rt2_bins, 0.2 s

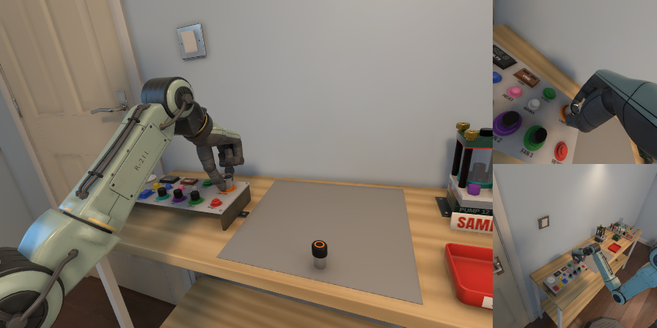R 567 166 75, 11 -3 -99, 90 42 9, 12, tips 20 34 149, 21 76 150, 9 54 76, -13 52 67. Camera 244 -345 333, 57 74 -35, 76 -64 -12

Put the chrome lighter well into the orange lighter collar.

0 128 128 128 128 128 128 227 127 122 129 127 133 129 128 128 128 128 128 128
